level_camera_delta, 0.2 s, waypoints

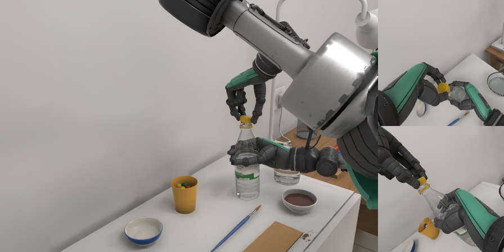R 108 430 876, -96 18 -23, -25 -9 96, 20, tips 16 25 122, 21 64 124, 5 56 124, -12 63 119, -28 83 110. L 135 323 887, 0 100 1, 70 1 -72, 24, tips 15 -25 124, 24 -62 125, 6 -64 125, -10 -43 56, -22 -42 51. Camera 548, -1 36 93, 100 2 0

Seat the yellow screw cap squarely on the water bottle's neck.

R500503501500500500485t500521495i499489497m500491495r500496498l500501500 L500492501500500500485t501482495i498508497m500507498r500500500l501500500
